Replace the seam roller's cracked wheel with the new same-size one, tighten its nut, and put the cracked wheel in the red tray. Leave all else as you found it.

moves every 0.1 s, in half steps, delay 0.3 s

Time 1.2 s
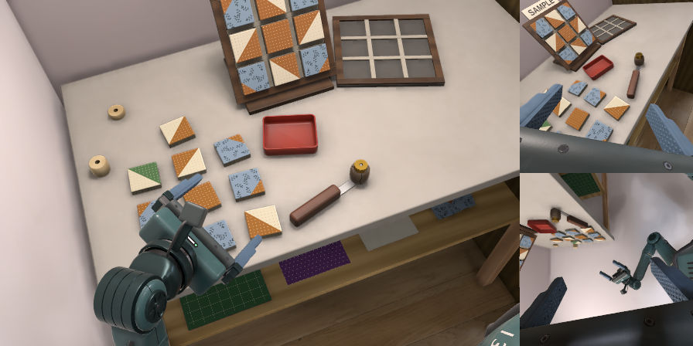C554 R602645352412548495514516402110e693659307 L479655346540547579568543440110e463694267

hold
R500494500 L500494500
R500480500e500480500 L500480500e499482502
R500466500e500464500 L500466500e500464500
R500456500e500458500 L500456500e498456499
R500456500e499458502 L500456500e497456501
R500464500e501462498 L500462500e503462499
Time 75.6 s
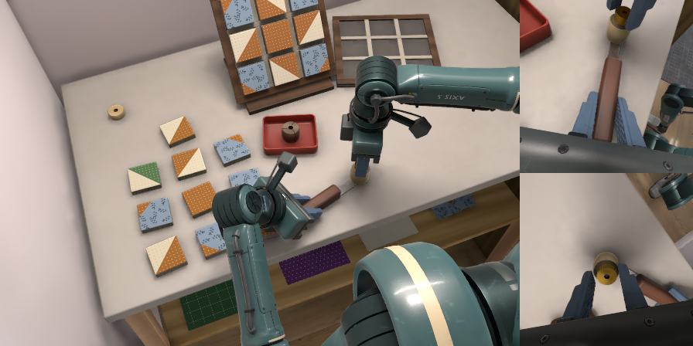C554 R534697394500600500496500400032e608640379 L512704376557571541559500419023e495695286

R500500498500392500500
R500500500500390502500
R500500500500390502500
R500500500502392500500
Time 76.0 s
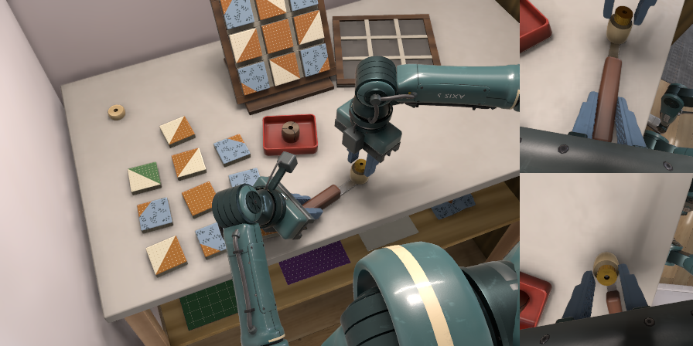C554 R534697394500600500571500430032e608639379 L512704376557571541559500419023e495694286

R500500500502392500500
R500500500500390500500
R500500500500390500500
R500500500500390500500
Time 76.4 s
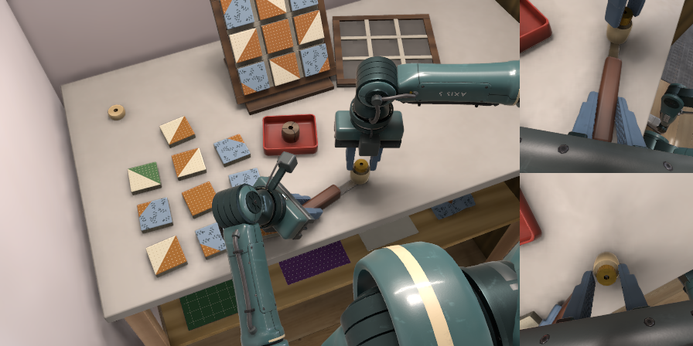C554 R534697394499600500599501516032e608636380 L512704376557571541559500419023e495694286

R500500500500398500500
R500500500502438500500
hold
R500500500500498500500
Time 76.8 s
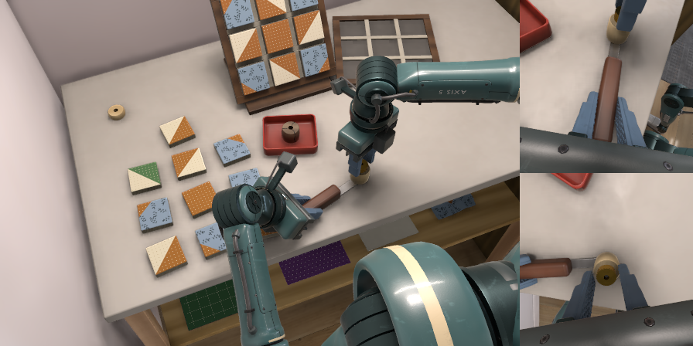C554 R534697394500600500555500583032e608635380 L512704376557571541559500419023e495694286

R500500500500500500468
hold
R500500500
hold
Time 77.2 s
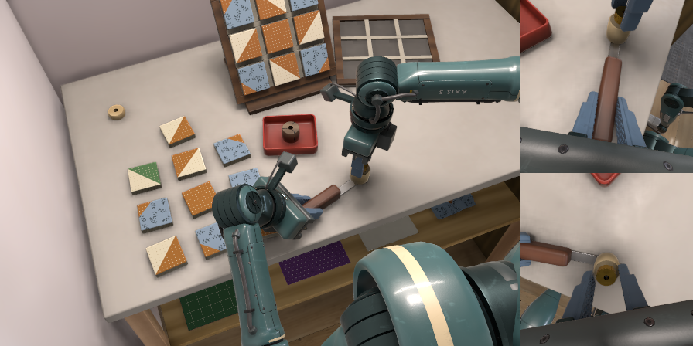C554 R534697394500600500548500588032e608634380 L512704376557571541559500419023e495694286

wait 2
R500500500498546500500
R500500500498594500500e498512498
R500500500500608500500
R500500500500608500500
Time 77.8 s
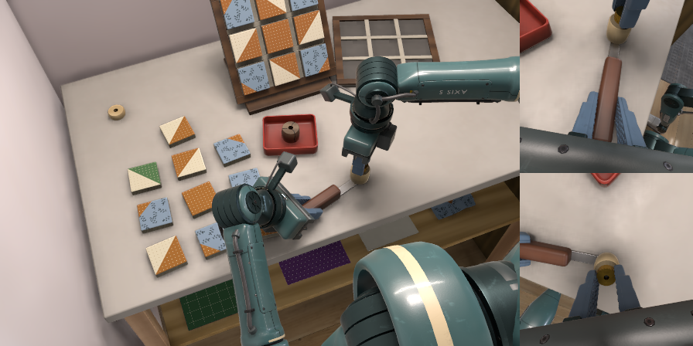C554 R534697394500600500548500588022e608634380 L512704376557571541559500419023e495694286

R500500500498610500500
R500500500498610500500
R500500500498608500500
R500500500500608500500
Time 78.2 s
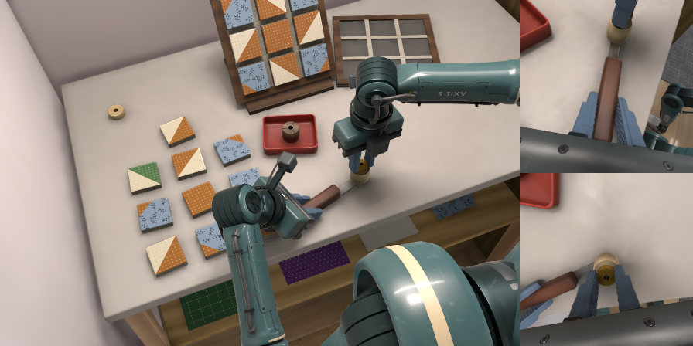C554 R534697394500600501595500531022e608636380 L512704376557571541559500419023e495694286

R500500500500610500500
R498500500500610500500
R500500500500610500500e501516496
R500500500498610502500
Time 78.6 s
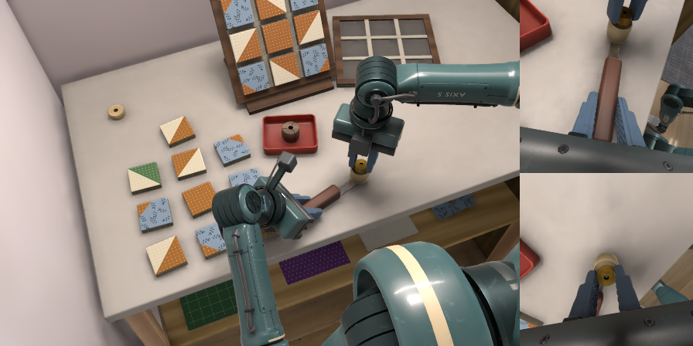C554 R534697394500600500581500441022e608638379 L512704376557571541559499419023e495694286

R500500500498610502500
R500500500500608500500
R500500500500608500500
R500500500498610502500
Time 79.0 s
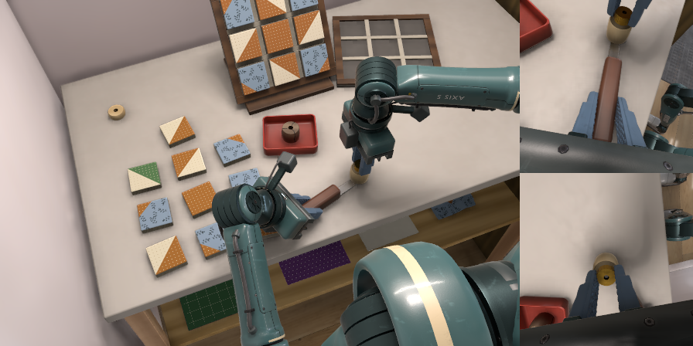C554 R534697394500600500510500400022e608641379 L512704376557571541559499419023e495694286

R500500502498610502500
R500500502498608500500
R500500502500608500500
R500500500500610502500e499522494
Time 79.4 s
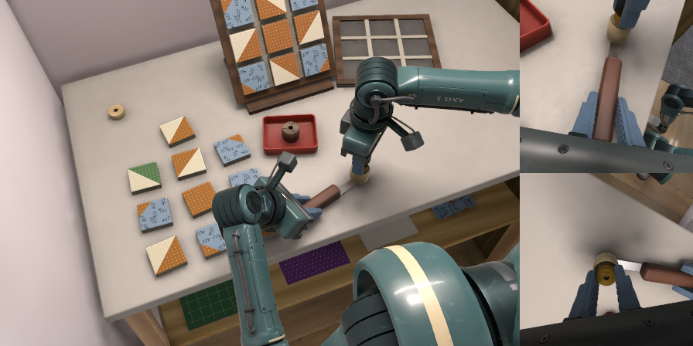C554 R534697394500600500433500426022e608643378 L512704376557571541559500419023e495694286

R500500500500610502500
R500500502500610500500
R500500502500610500500
R500500502500610500500
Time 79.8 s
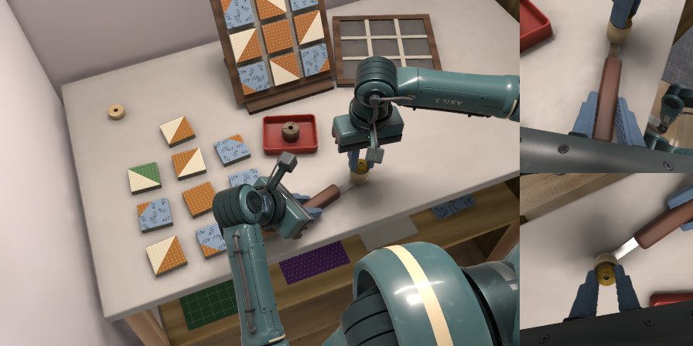C554 R534697394500600500400500501022e608646377 L512704377557571542559500419023e495694286

R500498502500608500500
R502500500500600500510
R502500500500562500500
R500500500500522500500
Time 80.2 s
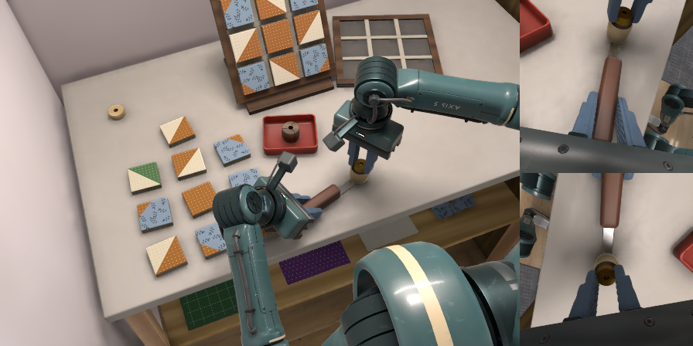C554 R534697394500600500426500568022e607649376 L512704377557571542559500420023e495694286

hold
R498500498500492500500
R498500498500452500500
R500500500500412500500
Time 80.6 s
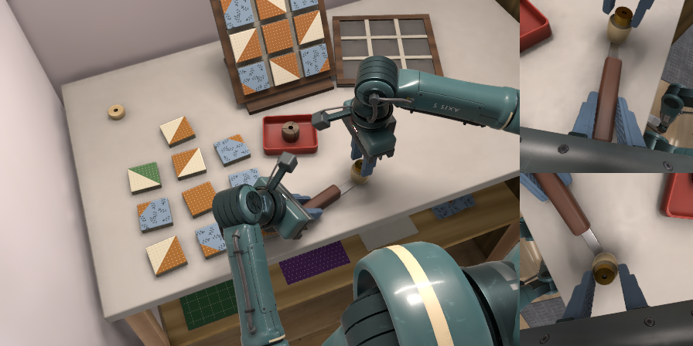C554 R534697394500600500467500594032e607650375 L512704376557571541559500419023e495694286

R500500500500394500500
R500500500500392500500
R500500500500392500500
R500500500500390502500
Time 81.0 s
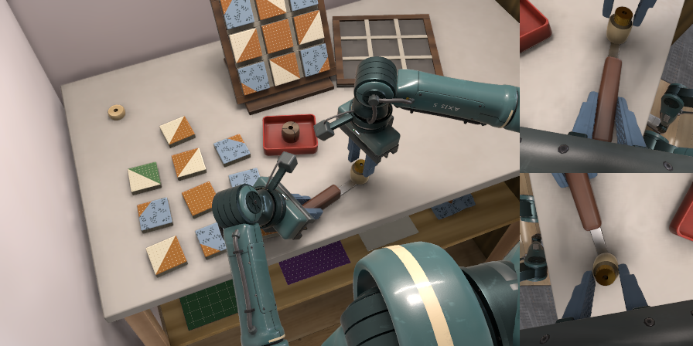C554 R534697394500600500436500577032e607649375 L512704376557571541559500419023e495694286

R500500500500390502500e503492505
R500498500502390500500
R500500500502390500500
R500500500500392500500
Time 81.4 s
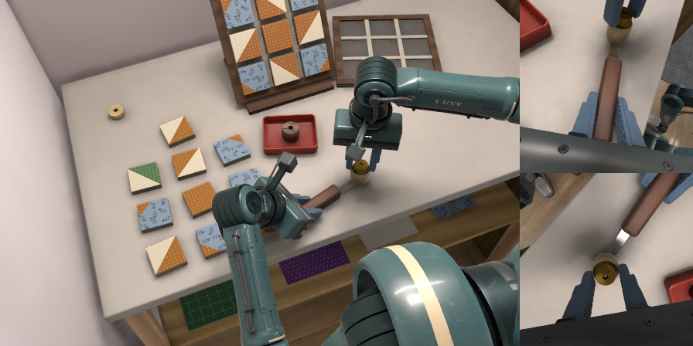C554 R534697394500600500400500494032e608645377 L512704376557571541559500419023e495694286

R500500500500392500500
R500500500500390500500
R500500500500390500500
R500500500500392500500
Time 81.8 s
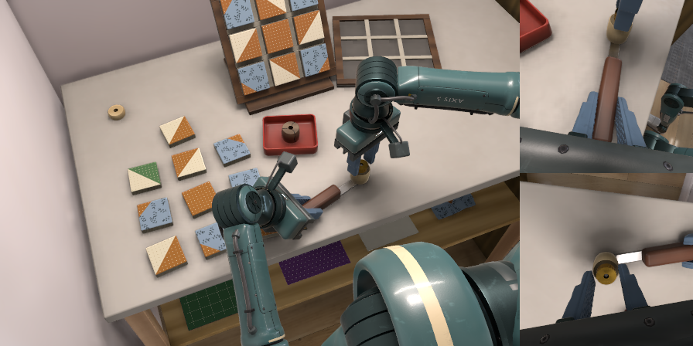C554 R534697394500600500430500429032e608642378 L512704376557571541559500419023e495694286

R500500500502390500500
R500500500500390502500e504500501
R500500500500392500500
R500500500500392500500
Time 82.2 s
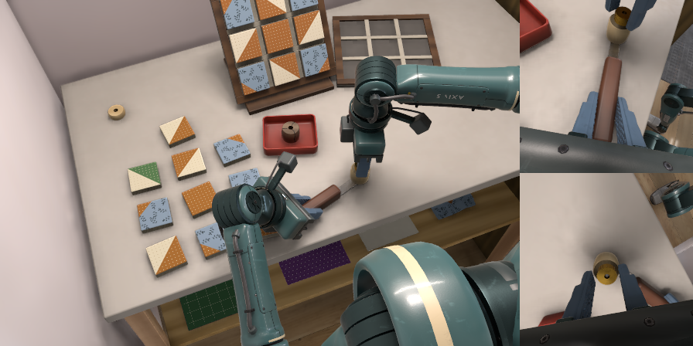C554 R534697394500600500506500400032e608640379 L512704376557571541559500419023e495694286

R498500500500390500500
R500500498500390500500
R500500500502392500500
R500500500500392500500
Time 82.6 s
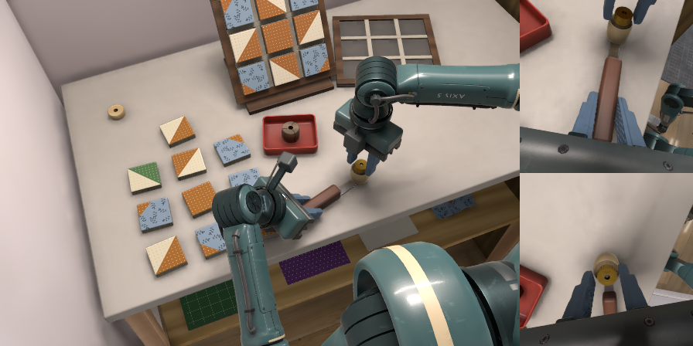C554 R534697394500600500578500438032e608638379 L512704376557571541559500419023e495694286

R500500500500390500500
R500500500500390500500
R500500500500392500500
R500500500500398500500
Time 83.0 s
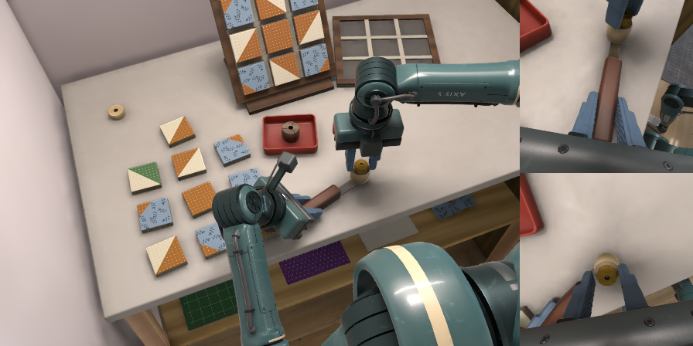C554 R534697394500600500599500516032e608636380 L512704376557571541559500419023e495694286

R500500500500436500500
hold
hold
R500500500500500500468
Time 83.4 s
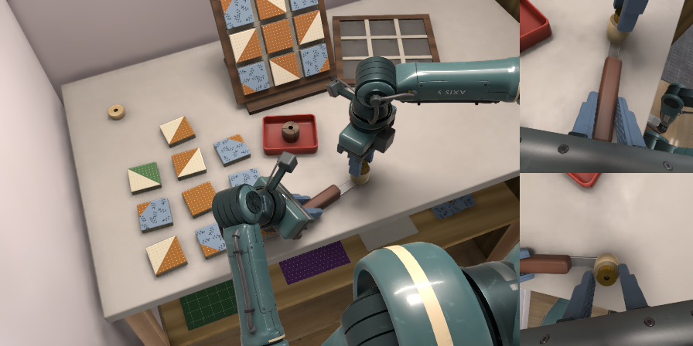C554 R534697394500600500551500586032e608634380 L512704376557571541559500419023e495694286

hold
hold
hold
hold
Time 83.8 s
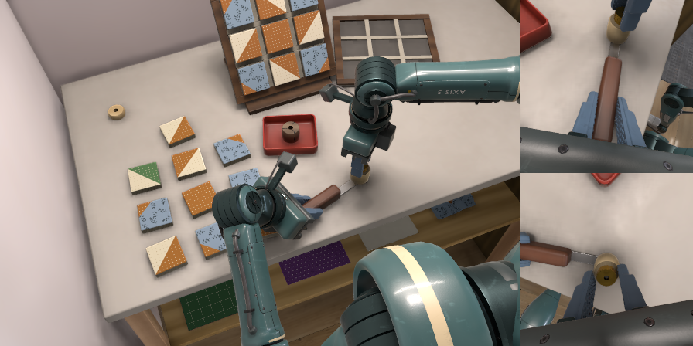C554 R534697394500600500547500588024e608634380 L512704376557571541559500419023e495694286

hold
R500500500500548500500
R500500500500594500500
R500500500500608500500e502512498
R500500500500608500500
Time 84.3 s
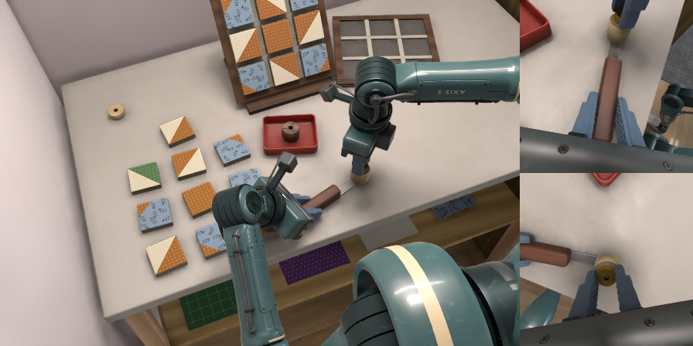C554 R534697394500600500552500586023e608634380 L512704376557571541559500419023e495694286

R500500500500608500500
R500500500500608500500
R500500500500610500500
R500500500500610500500
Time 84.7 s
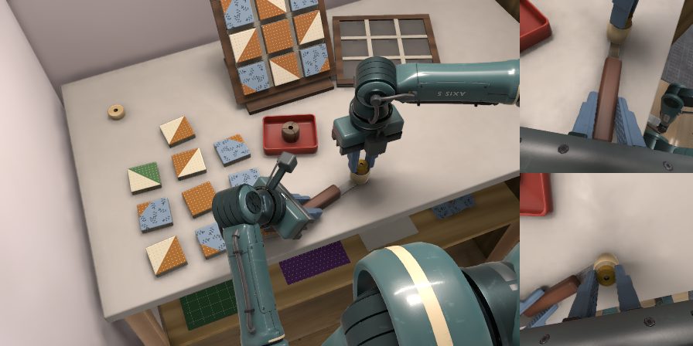C554 R534697394500600500598500520023e608636380 L512704376557571541559500419023e495695286

R498500500500610500500
R498500500500608502500
R498500500500608502500e501516496
R500500500498610500500
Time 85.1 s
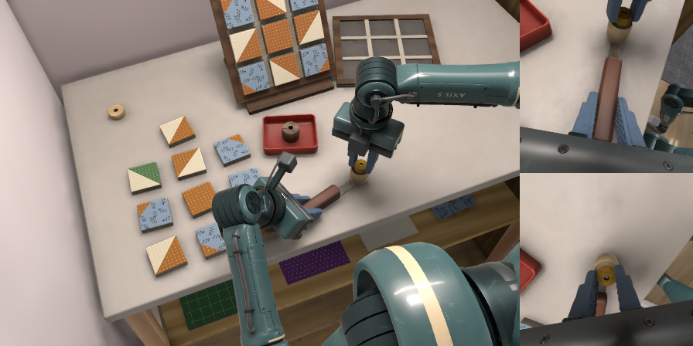C554 R534697394500600500580500441023e608637379 L512704376557571541559500419023e495695286

R500500500498610500500
R498500500500610500500
R498500500500610502500
R500500500500608502500
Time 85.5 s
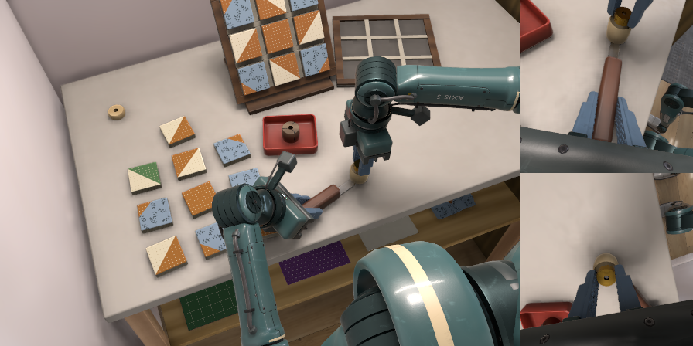C554 R534697394500600500510500400023e608640379 L512704376557571542559499420023e495694286

R500500500500608502500
R500500502500610502500
R500500502500610502500
R500500502500610502500e497518495
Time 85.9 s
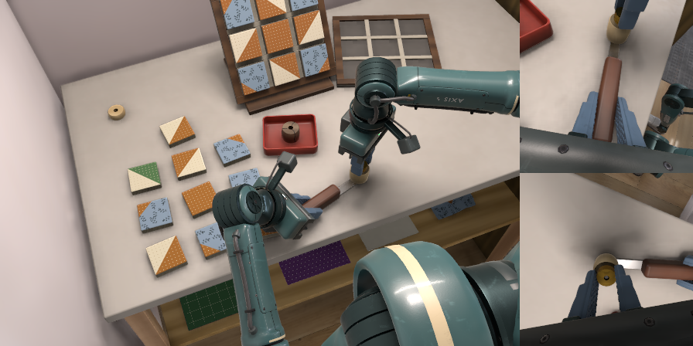C554 R534697394500600500426500433023e608642378 L512704376557571542559500420023e495694286

R500500502500610502500
R500500502500608502500 L500500498500502500500
R500500502500608502500
R502500502500610502500
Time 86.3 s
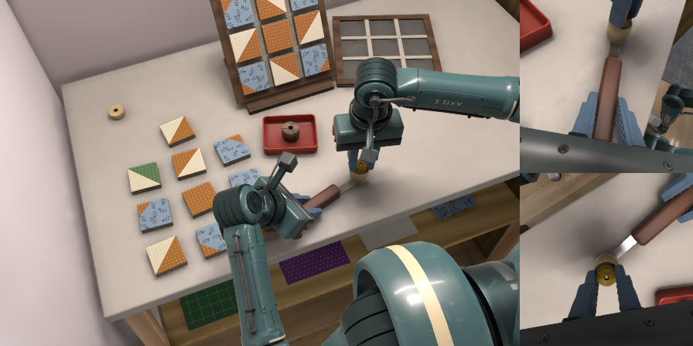C554 R534697394500600500401500511023e607646377 L512704377557571542559500420023e495694286

R502500502500610500500
R502500502500602500510
R502500502500564500509
hold
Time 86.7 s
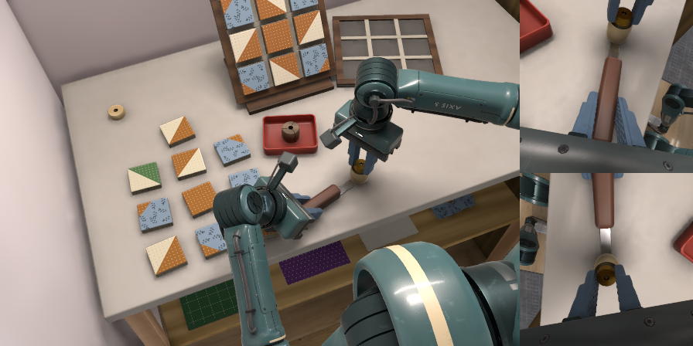C554 R534697394500600500433500575023e607648376 L512704377557571542559500419023e495694286

hold
R498500498500492500500
R498500498500454500500
R500500500500412500500e503492505
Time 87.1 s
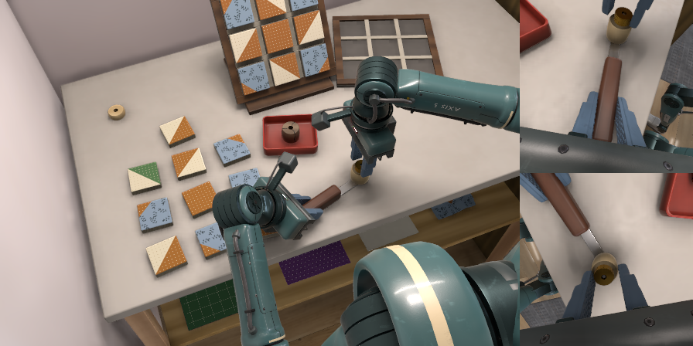C554 R534697394500600500467500594032e607650375 L512704376557571541559500419023e495694286

R502500500500394500500
R500500500500390500500
R498498500500390500500
R500500500500392500500
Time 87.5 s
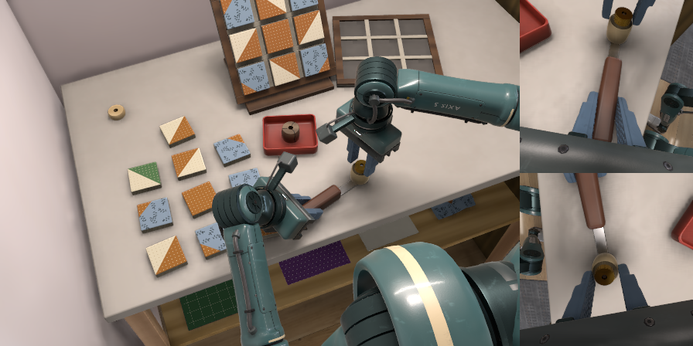C554 R534697394500600500422500562032e607648376 L512704376557571541559500419023e495695286

R502500500500392500500
R500500500500390502500
R500500500500390502500
R500500500502392500500
